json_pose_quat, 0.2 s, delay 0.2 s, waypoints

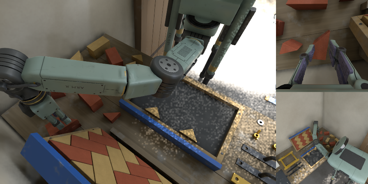R 769 -316 947, -2 0 -100, 36 93 0, 39. Base. Camera 860 20 1454, -48 -23 -84, -42 91 -1
{"arm": {"position": [0.769, -0.316, 0.947], "rotation": [0.009, -0.186, -0.983, 0.001], "gripper": 0.039}, "base": [0.000, 0.000, 0.000]}

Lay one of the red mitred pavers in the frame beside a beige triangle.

{"arm": {"position": [0.786, -0.329, 0.948], "rotation": [0.004, -0.232, -0.973, 0.003]}, "base": [0.000, 0.000, 0.001]}
